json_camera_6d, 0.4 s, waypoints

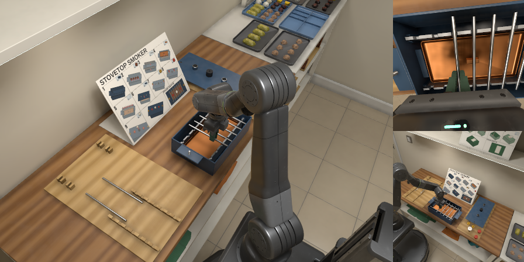R 67 24 1259, -7 66 75, 56 -60 57, 7. Base. Camera 1036, 7 -66 -75
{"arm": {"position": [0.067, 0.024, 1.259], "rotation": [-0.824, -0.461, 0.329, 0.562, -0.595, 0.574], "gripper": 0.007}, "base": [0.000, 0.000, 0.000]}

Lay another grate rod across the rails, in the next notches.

{"arm": {"position": [0.066, 0.031, 1.269], "rotation": [-0.824, -0.462, 0.328, 0.562, -0.596, 0.574], "gripper": 0.022}, "base": [0.000, 0.000, 0.000]}
